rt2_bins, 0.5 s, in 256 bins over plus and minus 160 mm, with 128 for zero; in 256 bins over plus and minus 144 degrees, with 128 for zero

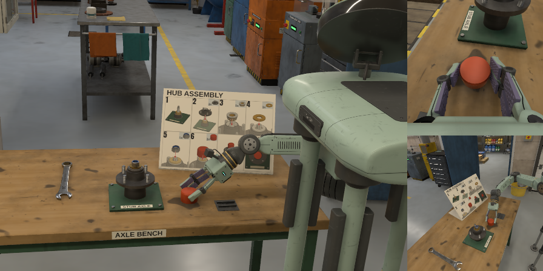R 576 320 31, -11 78 -61, 99 14 0, 56. Base. Camera -1010 632 864, 91 -20 -37, -19 -98 5

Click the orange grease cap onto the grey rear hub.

0 129 133 187 128 128 128 160 128 128 128
